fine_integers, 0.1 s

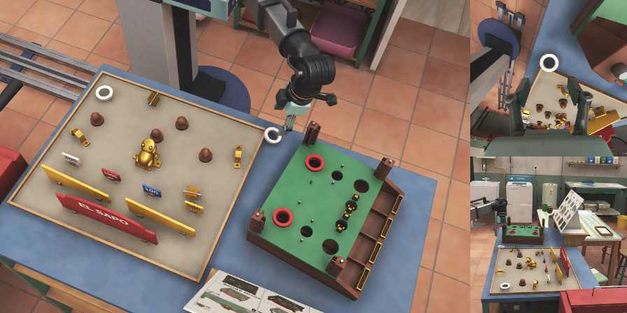R 445 -468 106, -23 0 -97, 45 -89 -11, 68. Base. Camera 562 -1203 1147, -16 48 -86, 93 37 4
44548,-46811,10631,-29733,-7311,3471,6785,0,0,0

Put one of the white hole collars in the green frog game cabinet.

44159,-46589,6831,-29687,-7759,3547,6785,0,2,0
